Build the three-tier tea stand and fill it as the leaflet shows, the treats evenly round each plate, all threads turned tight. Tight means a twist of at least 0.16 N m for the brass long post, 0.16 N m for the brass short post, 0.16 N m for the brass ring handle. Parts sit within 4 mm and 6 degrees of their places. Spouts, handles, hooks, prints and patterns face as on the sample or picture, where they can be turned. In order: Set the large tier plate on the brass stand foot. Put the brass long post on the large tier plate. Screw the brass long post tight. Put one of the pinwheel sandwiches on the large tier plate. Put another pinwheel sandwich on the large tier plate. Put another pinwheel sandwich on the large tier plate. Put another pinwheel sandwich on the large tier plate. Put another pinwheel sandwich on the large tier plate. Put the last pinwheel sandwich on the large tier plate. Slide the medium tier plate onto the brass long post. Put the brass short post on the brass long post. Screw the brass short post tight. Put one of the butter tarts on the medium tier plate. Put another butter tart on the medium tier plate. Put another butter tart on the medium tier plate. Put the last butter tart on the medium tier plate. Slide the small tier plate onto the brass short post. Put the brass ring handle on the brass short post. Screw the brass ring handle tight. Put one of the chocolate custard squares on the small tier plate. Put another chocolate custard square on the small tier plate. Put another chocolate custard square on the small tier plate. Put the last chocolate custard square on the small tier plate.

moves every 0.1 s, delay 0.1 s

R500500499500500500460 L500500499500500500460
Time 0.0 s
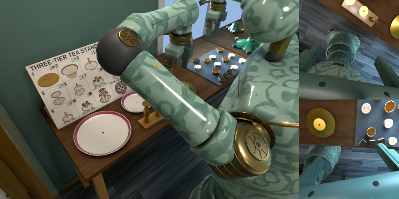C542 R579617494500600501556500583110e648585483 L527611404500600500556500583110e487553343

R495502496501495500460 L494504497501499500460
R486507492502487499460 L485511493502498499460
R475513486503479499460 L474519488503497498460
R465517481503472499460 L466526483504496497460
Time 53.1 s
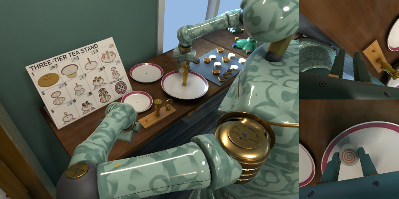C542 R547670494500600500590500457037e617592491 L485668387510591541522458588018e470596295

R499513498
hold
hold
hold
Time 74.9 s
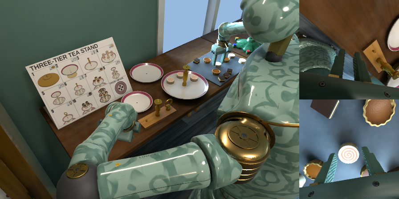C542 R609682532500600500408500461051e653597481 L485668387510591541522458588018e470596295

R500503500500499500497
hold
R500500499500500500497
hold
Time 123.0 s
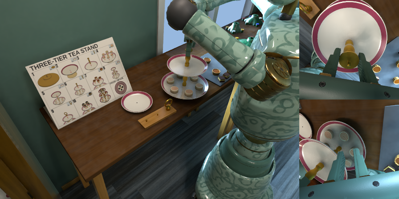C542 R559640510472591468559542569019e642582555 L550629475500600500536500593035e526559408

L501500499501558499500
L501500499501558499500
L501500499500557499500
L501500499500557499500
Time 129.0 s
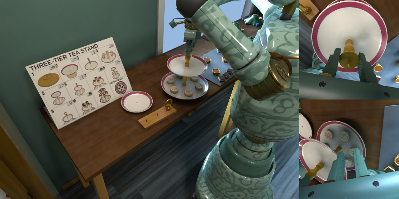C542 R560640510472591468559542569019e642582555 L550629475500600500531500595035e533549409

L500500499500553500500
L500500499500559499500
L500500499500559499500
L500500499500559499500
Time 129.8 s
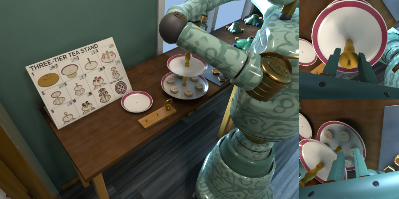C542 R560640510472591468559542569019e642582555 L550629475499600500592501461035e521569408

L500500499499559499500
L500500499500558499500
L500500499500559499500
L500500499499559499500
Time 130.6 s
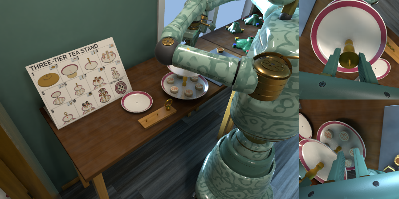C542 R560640510472591468559542569019e642582555 L550629475500600500444500417035e518591411

L500500500500558500500e502512504
L500500500500558500500e500503500
L500500499500559499500e499499499
L500500499500559499500e500501500
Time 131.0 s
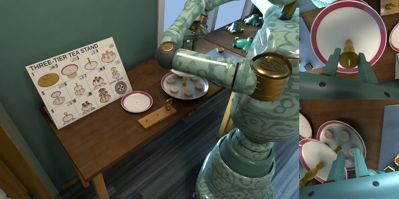C542 R560640510472591468559542569019e642582555 L550629475500600500401500490035e519596412

L500500499500545499500e500503500
L500500499500522499500
hold
hold
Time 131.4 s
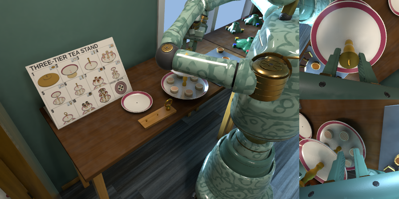C542 R560640510472591468559542569019e642582555 L550629475499600500409499542035e519597413

L500500499500499499510
L500500499500499499509
hold
L501500500
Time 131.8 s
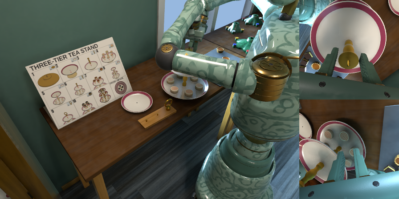C542 R560640510472591468559542569019e642582555 L550629474500600500409500542044e519597412

L502500500500496500540
L501500500500476500540
L500499499500454500540
L500499499500443500520
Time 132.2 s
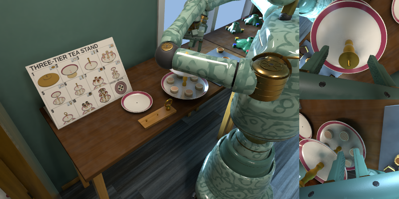C542 R560640510472591468559542569019e642582555 L550630475500600500402500518084e519596412

L501499500500441500500
L501499500500441500500
L500499499500442500500
L500499499500442500500
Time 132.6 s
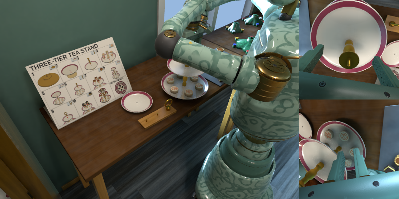C542 R560640510472591468559542569019e642582555 L550630475500600500424500435100e518584410

L501499500500442500500
L501499500499442500500
L501499500499442500500
L501499499500441500500
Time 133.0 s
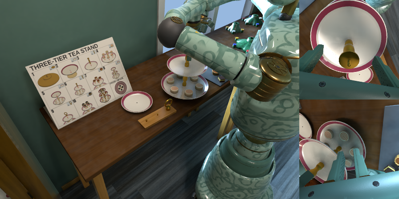C542 R560640510472591468559542569019e642582555 L550630475500600500501500400100e520573408

L500499499500442501500
L500499499500442500500
L500499500500442500500
L501499500500442500500
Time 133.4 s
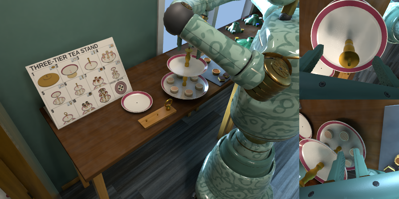C542 R560640510472591468559542569019e642582555 L550630475500600500578500437100e524562408

L501499499500441500500
L501499499500441500500
L500500499499442500500e514484504
L500500500499442500500e506493501
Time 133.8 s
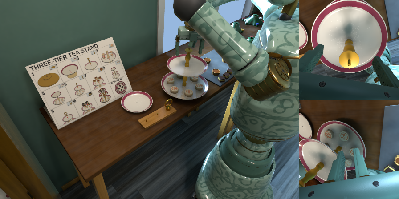C542 R560640510472591468559542569019e642582555 L550630475500600500598500520100e531551408

L500499500500442500500e502498501
L500499500500442501500e500500500
L501499499500445501460e499501500
L501500499500466500460
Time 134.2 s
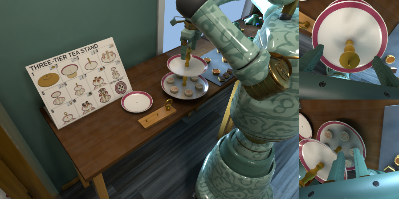C542 R560640510472591468559542569019e642582555 L550630475500600500548500588099e533549409

L500500500500488500460
L500500500500498500460
L500499500500500500460
L500499499500501500490
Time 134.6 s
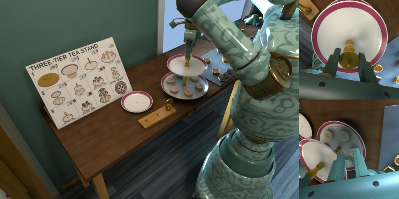C542 R560640510472591468559542569019e642582555 L550630475500600500529500596035e533549409

L500499499500505500490
L500499499500525500490
L501499499500546499500
L500499499500556499500
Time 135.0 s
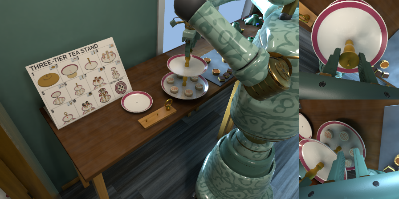C542 R560640510472591468559542569019e642582555 L550630475499600500552501585035e532551409

L500500499501558499500
L500500499501558499500
L500500499501559499500
L500500499501559499500
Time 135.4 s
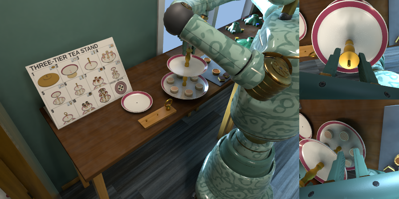C542 R560640510472591468559542569019e642582555 L550630475499600500599501515035e524562408

L501500499500558499500
L500500499500558499500
L500500499500559498500
L500500499499559499500
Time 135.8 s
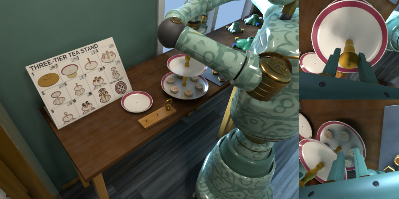C542 R560640510472591468559542569019e642582555 L550630475499600501574501433035e520573408

L500500499499559499500
L500500499499558499500
L500500499499558499500e499528506
L500500499499559500500
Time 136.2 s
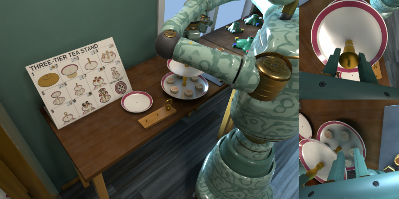C542 R560640510472591468559542569019e642582555 L550630475500600501496501400035e518584409

L500500499500559500500
L500500499500559500500
L500500500500558500500
L500500500500559499500e501509502
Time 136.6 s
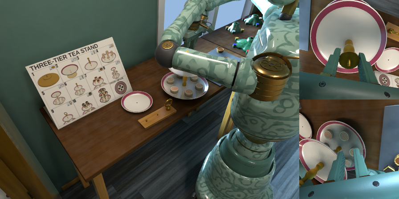C542 R560640510472591468559542569019e642582555 L550630475500600500420499440035e519594412

L500500500500559499500e500502499
L500500499500558499500e500501499
L500500499500554499500e499501498
R500500500 L500500499500535499500
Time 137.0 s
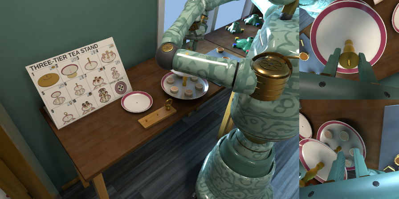C542 R560640510472591468559542569019e642582555 L550630475499600500402499522035e519597412

hold
hold
hold
L500500500500499499510
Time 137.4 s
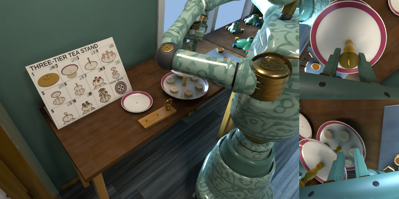C542 R560640510472591468559542569019e642582555 L550630475499600500409499542035e519597412

L500500500500499499509
L501500499
hold
L502500499500487500540
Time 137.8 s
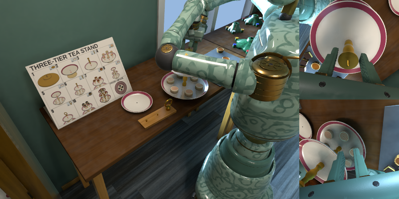C542 R559640510472591468559542569019e642582555 L550630475500600500409500541044e519597412

L501500500500464500540
L501499500500447500540
L500499500500442500516
L500499499500442500500
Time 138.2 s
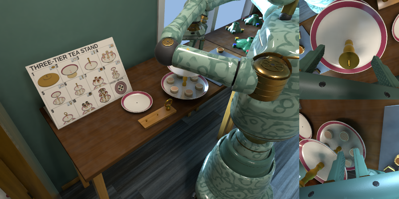C542 R560640510472591468559542569019e642582555 L550630475500600500401500485099e518591411

L500499499500442500500
L501499500500441500500
L501499500500441500500
L501499499500442500500
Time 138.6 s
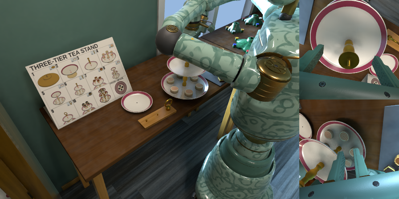C542 R560640510472591468559542569019e642582555 L550630475500600500449500414099e519580409

L500499499500442500500
L500499499500442500500
L501499500500442500500
L501499500499442500500
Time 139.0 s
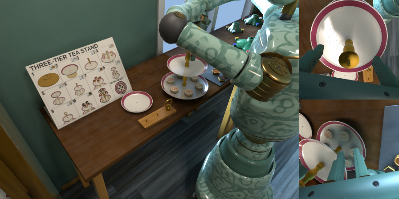C542 R560640510472591468559542569019e642582555 L550630474500600500533500406099e521569408

L501499500499442500500
L500499499500441500500
L500499499500441500500
L500499499500442500500
